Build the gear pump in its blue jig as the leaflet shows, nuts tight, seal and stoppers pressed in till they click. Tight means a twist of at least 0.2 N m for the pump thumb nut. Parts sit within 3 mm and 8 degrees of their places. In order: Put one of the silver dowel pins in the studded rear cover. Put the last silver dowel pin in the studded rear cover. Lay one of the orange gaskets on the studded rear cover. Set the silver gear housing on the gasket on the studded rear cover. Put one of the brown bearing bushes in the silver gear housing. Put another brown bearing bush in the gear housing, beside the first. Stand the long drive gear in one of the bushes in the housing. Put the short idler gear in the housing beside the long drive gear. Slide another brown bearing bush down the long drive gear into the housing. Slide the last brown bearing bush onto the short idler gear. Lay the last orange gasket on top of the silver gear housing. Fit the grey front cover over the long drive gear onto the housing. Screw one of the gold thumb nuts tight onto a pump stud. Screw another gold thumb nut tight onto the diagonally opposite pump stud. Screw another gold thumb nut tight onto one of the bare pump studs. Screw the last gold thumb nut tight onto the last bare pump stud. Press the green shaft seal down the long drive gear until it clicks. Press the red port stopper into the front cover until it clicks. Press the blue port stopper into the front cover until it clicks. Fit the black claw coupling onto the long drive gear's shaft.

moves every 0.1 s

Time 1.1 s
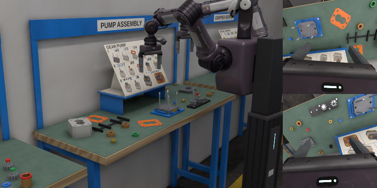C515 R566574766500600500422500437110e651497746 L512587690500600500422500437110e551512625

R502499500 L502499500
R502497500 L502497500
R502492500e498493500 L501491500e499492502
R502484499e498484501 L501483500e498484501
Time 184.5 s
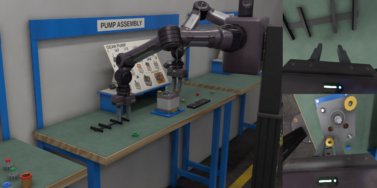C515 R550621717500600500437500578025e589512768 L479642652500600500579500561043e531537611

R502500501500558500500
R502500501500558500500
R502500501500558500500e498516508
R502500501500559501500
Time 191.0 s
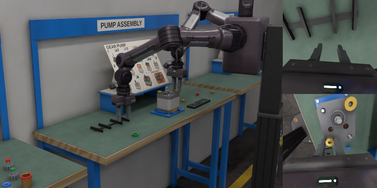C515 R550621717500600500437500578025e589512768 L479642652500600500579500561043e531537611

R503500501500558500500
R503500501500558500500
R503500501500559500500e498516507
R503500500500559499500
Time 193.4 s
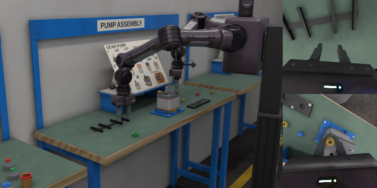C515 R551622717500600500494500400030e588527776 L479642652500600500579500561043e531537611

R502500500499453500500
R502499500499443500500e501485495
R502499500500442501500
R501499500500442501500
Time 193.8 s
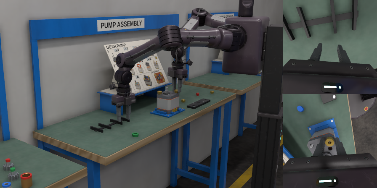C515 R551622717500600500570500429030e588522774 L479642652500600500579500561043e531537611

R501499500500442500500e500484490
R501499501500442500500
R502499501500441500500
R502500501500441500500e501484488
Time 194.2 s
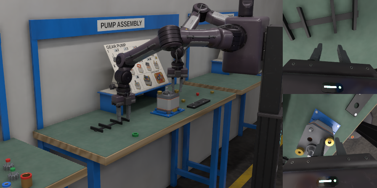C515 R551622717501600500599500510030e589515770 L479642652500600500579500561043e531537611

R501500500500442501500
R501499500500442501500e502483486
R502499500500442500500
R501499501500442500500e503484484
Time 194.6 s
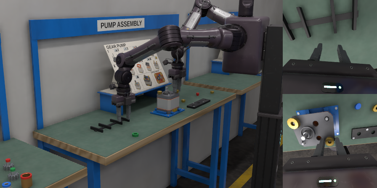C515 R551622717501600500555500583030e590507764 L479642652500600500579500561043e531537611

R502499501499442500500
R502499501499442500500
R502499500500442500500e501492488
R501499501500441501500e500497493
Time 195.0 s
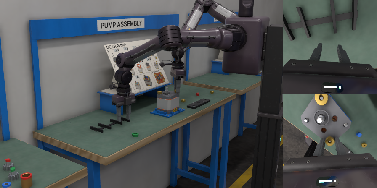C515 R551622717501600500470500596030e591501758 L479642652500600500579500561043e531537611

R501499500500441500500e499501498
R501500501500442500500e498502499
R501500501499442500500e498502500
R502499501500442500500e499501499
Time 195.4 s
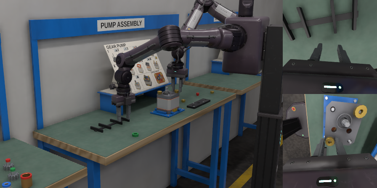C515 R551622717500600500407500537030e591501758 L479642652500600500579500561043e531537611

R502499500500442500500e499500497
R501499500500442500500e499501498
R501499500500442500500e499502500
R501500500499442500500
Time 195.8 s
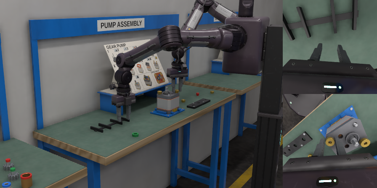C515 R551622717500600500412500452030e591501758 L479642652500600500579500561043e531537611

R501500501499445500470e501494490
R502499501500466501500
R502499500500488501500
R501499500500498500500
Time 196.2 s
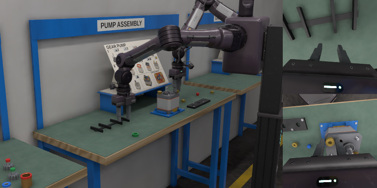C515 R551622717499600500439500420026e592498755 L479642652500600500579500561043e531537611

hold
hold
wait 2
R501500501500525500500
R501500501500549500500
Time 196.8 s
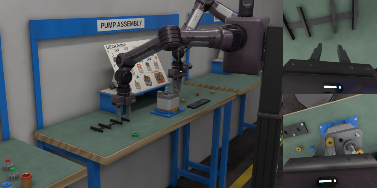C515 R551622717500600500421500439025e592499756 L479642652500600500579500561043e531537611

R501500501500557500500
R502500501500557500500
R502500501500557500500
R502500501500554500500
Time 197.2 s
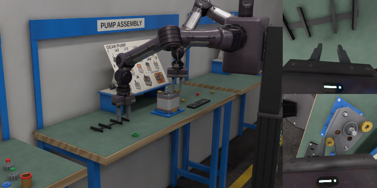C515 R550622717500600500402500520025e590506764 L479642652500600500579500561043e531537611

R502500501500534500500
hold
hold
R502499501500500500500
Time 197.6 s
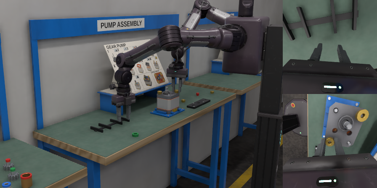C515 R550622717500600500408500539025e589509766 L479642652500600500579500561043e531537611

hold
R502499501500502500500
R502499501500517500500
R502499501500533500500e498509505
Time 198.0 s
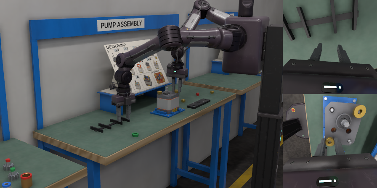C515 R550622717500600500417500555025e589510767 L479642652500600500579500561043e531537611

R502499501500541500500
R503499501500542500500
R503499501500542500500
R503499501500540500500
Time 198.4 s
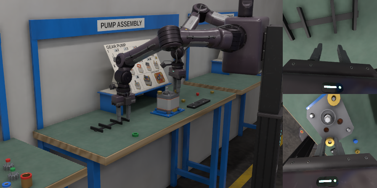C515 R550622717500600500465500594025e589515770 L479642652500600500579500561043e531537611

R503499501500531500500
R502499500499521500500e499504501
R502499500500499500500e499501498
hold
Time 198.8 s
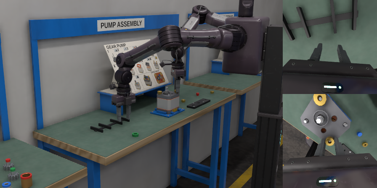C515 R551622717500600500482500598025e588518772 L479642652500600500579500561043e531537611

hold
hold
hold
R501499501500517500500
R501499501500535500500
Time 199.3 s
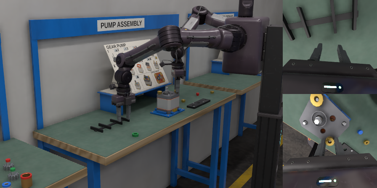C515 R551622717500600500498500600025e588519772 L479642652500600500579500561043e531537611

R501499501500543500500
R501499501500544500500
R502500501500543500500
R502500501500540500510e499509503
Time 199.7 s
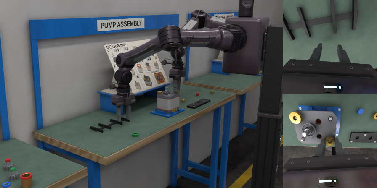C515 R551622717500600500558500581025e588525775 L479642652500600500579500561043e531537611

R502500501500526500505
hold
hold
hold
